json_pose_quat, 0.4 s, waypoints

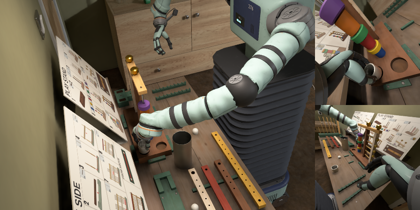R 347 -210 201, -29 50 -82, 87 50 0, 40, tips 13 13 104, 18 66 105, 3 66 105. L 585 188 70, 0 1 -100, -34 94 0, 33, tips 13 -16 104, 18 -62 105, 3 -61 105. Base. Camera 691 941 882, -18 -75 -64, -95 30 -9
{"right": {"position": [0.347, -0.210, 0.201], "rotation": [0.262, -0.477, -0.826, -0.149], "gripper": 0.040, "thumb": [0.013, 0.013, 0.104], "index": [0.018, 0.066, 0.105], "middle": [0.003, 0.066, 0.105]}, "left": {"position": [0.585, 0.188, 0.070], "rotation": [0.002, -0.170, 0.985, 0.002], "gripper": 0.033, "thumb": [0.013, -0.016, 0.104], "index": [0.018, -0.062, 0.105], "middle": [0.003, -0.061, 0.105]}, "base": [0.000, 0.000, 0.000]}

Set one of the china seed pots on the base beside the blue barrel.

{"right": {"position": [0.347, -0.210, 0.202], "rotation": [0.260, -0.477, -0.827, -0.148], "gripper": 0.041, "thumb": [0.012, 0.013, 0.105], "middle": [0.003, 0.065, 0.105]}, "left": {"position": [0.585, 0.185, 0.068], "gripper": 0.020, "thumb": [0.014, -0.026, 0.102], "index": [0.017, -0.055, 0.104], "middle": [0.003, -0.058, 0.104]}}
